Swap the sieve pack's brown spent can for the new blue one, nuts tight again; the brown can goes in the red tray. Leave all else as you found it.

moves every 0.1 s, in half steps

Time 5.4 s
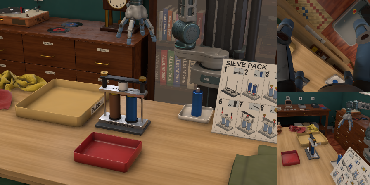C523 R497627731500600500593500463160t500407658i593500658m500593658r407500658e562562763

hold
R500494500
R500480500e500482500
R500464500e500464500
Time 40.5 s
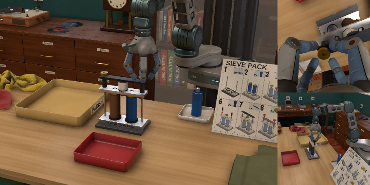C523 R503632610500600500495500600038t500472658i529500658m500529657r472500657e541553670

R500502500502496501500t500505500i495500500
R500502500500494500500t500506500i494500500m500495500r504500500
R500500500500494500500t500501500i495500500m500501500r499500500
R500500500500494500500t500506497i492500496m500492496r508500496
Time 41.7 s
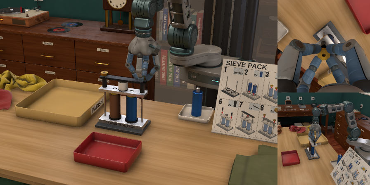C523 R503633611500600500401499515022t500480656i521500656m500521656r480500656e537554673

R500498500500386500500i468500479r534500477
R500498500500386500500
R500498500500386500500
R500498500501386498500
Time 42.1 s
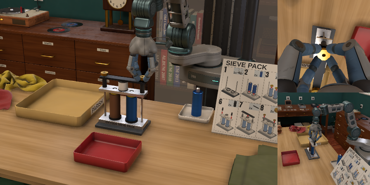C523 R503633611499600500424499435022t500480656i521500656m500521656r480500656e536555674

R500498500501386498500
R500498500500386500500
R500498500500386500500
R500498500500386500500e488508506
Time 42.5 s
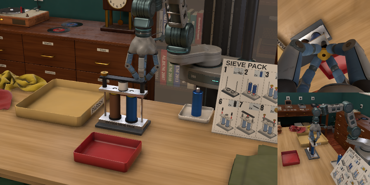C523 R503633610500600500500500400022t500479656i521500656m500520656r480500656e534556675

R500498500500386500500
R502498501500386500500
R500498500502386501500
R500500500502386501500
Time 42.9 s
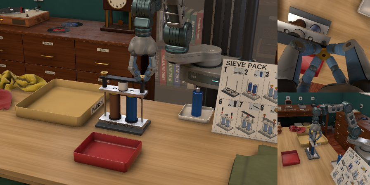C523 R503632610500600500568500427022t500480656i521500656m500521656r480500656e532557676

R500500500500386500500
R500500500500386500500
R499498502500386500500
R502496501500386500500
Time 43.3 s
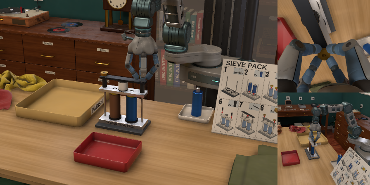C523 R503632610500600500599500515022t500480656i521500656m500521656r480500656e531558676

R500494500500394500500
R500496500500434500500
hold
hold
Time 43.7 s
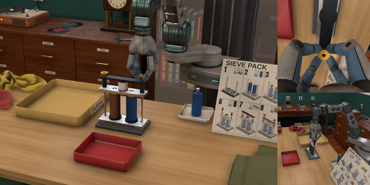C523 R503632611500600500585500552022t500480656i521500656m500521656r480500656e531558676

Rt500517491i475501486m499472483r527501484
R500496500t500515493i479501488m499475486r524501486
R500486500500502500500i478501488m499475486r524501486
R502476504500510500500i478501488m499475486r524501486
R508478523500538500500
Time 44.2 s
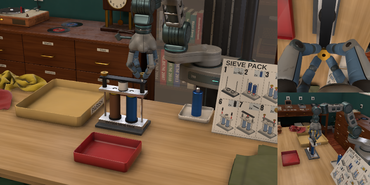C523 R503629611500600500587500549022t500479656i521500656m500521656r480500656e531558677

R517488546500568500500e510482548
R525506576500592500500t500517491i475501486m499472483r527501484
R533526599500608500500t500520489i472501483m499469480r530501481
R537544601500614500500t500522488i469501480m499466477r533501478
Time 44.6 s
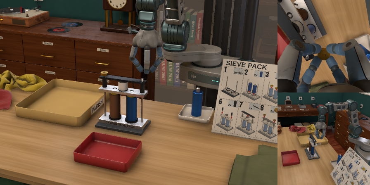C523 R508630626499600500599501487022t500479656i521500656m500521656r480500656e535552692

R534556595501616498500i469501480m499466477r533501478
R527572577501616498500i469501480m499465477r534501478
R521586561501616498500i469501480m499466477r534501478
R516598543501616498500i469501480m499466477r534501478
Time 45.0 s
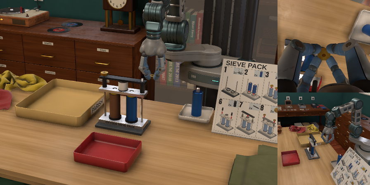C523 R514646643499600500554500416022t500480656i521500656m500521656r480500656e539550704

R511606530500616497500i469501480m499466477r533501478
R506614519500616500500i469501480m499466477r533501478
R504616512500612500500i469501480m499466477r533501478e474522433
R501608506500600500500i469501480m499466477r533501478e469528429
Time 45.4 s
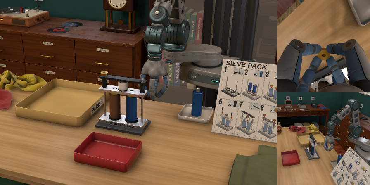C523 R516670648500600501471501404022t500480656i521500656m500521656r480500656e535552693

R499590504500584500500i469501480m499466477r533501478
R500562500499552502500i469501481m499466477r533501478
R500536497497522500500i469501481m499466477r533501478
R500516500i469501481m499466477r533501478
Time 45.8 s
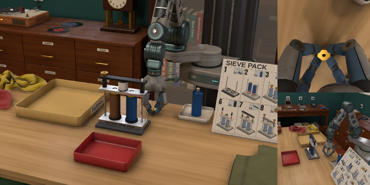C523 R516685648500600501435501424022t500480656i521500656m500521656r480500656e531558681

Ri469501481m499466477r533501478
R500500500t500519489i472501483m498469480r530501480
Rt500517491i476502486m498472483r527502483
Rt500515493i479502489m498475486r524502486
Ri478502488m498474485r525502486
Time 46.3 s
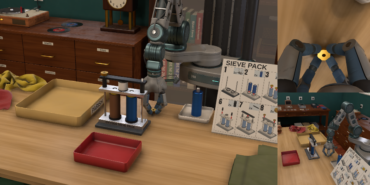C523 R516686648500600500434500425022t500479656i521500656m500521656r480500656e530558681

Ri478502488m498474485r525502486
R500500497i478502488m498474485r525502486
Ri478502488m498475485r525502485
Ri479502489m498475486r524502486
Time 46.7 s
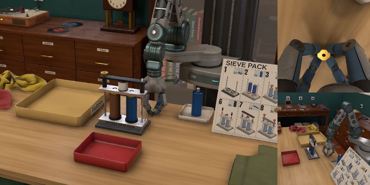C523 R516686648500600500434500425022t500479656i521500656m500521656r480500656e530558681

Ri479502489m498475486r524502486
Rt500515493i479502489m498475486r524502486
Rt500508497i489501495m499487494r513501494
R500500500500498500500t500500499i500500499m500500499r501500500
R500492500t500498500i502500500m500502500r498500500
R500480500t500496500i504500500m500504500r496500500
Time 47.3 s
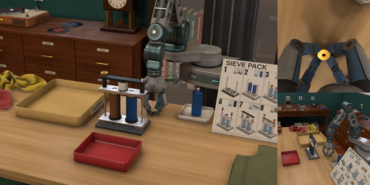C523 R516685648500600500435500424026t500477657i523500656m500523657r478500657e531558682

R499456502500516500500t500493500i506500500m500506500r493500500
R498428499500546500500t500493500i507500500m500507500r493500500
R493408495500574500500t500495501i505500501
R486398492500596500500
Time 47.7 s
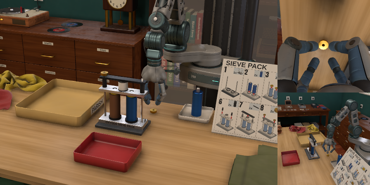C523 R516671647500600499415500447040t500470657i530500657m500529657r471500657e536552692

R475396490501606498500m500501501
R467400484501608498500
R459406479503610500500
R450412474503610500500e501498496
